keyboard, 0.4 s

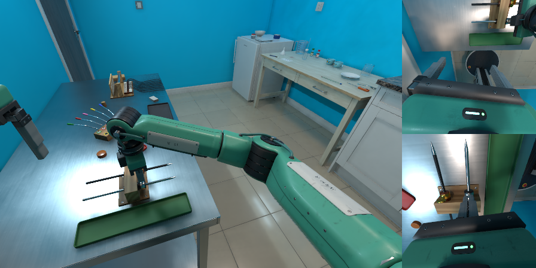R -196 479 404, 0 100 0, 43 0 -90, 2. L -354 232 248, 0 100 0, 99 0 12, 110. Camera 560, 0 60 80, 100 0 0

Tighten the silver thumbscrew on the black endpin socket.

R> r1 q2 z31
